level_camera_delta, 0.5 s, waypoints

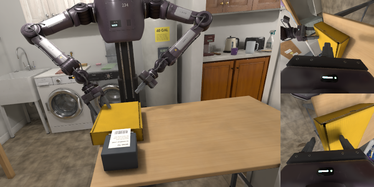R -243 370 779, 43 88 -19, 90 -44 -5, 83. L -44 309 866, -71 58 -39, 66 74 -10, 0. Base. Camera 436, -3 35 94, 100 8 0

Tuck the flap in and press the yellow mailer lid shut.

R500508500500500500499 L500500500500500500501 B500500500
